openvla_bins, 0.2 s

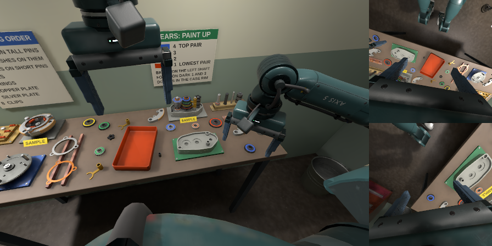R 175 59 439, 0 73 69, -88 -33 35, 110. L -90 -39 277, 0 72 69, -96 19 -20, 110. Base. Camera 497, 0 -73 -69

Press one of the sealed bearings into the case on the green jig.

128 128 128 128 128 128 255 128 128 128 128 128 128 255 162 104 121
